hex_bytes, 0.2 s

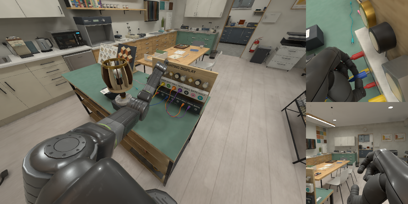R 510 141 -95, -26 49 83, 58 -62 54, 15, tips 17 26 106, 17 68 108, 7 44 74, -10 40 66, -22 39 60. L 22 449 732, 27 94 22, 79 -9 -60, 1, tips 20 -34 106, 19 -56 108, 7 -45 63, -10 -43 56, -22 -42 51. Base. Head 37 41. Camera 612, 0 66 75, 100 0 0

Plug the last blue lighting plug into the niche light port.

8037FD7FD800800800D82800800800800800800800800800800800800800800800830805810800800800FFF800800800800800800800800800800800800800800800800800800800800
